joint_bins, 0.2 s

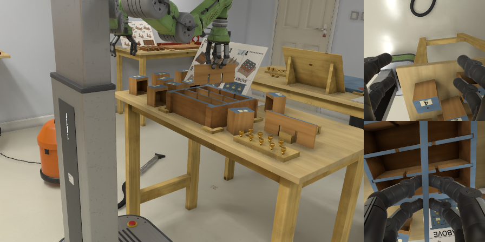R joints -17 -35 86 64 113 157 48, 407 -93 203, -3 0 -100, 15 99 0, 1, tips 18 -7 146, 18 10 146, -18 10 146, -18 -7 146. L joints 52 -19 73 58 122 146 -119, 324 514 175, 0 0 -100, 99 -14 0, 87, tips 18 52 146, 18 -52 147, -18 -52 147, -18 52 147. Torso joints 810. Base. Camera -562 -1093 435, 59 74 -32, 79 -62 4

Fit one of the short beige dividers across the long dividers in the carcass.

111 117 126 136 141 113 137 0 128 128 128 128 128 128 128 128 128 128 128 128 128 128 131 126 126 130 126 176 128 128 128 128 128 128 128 128 128 128 128 128 125 128 128 128
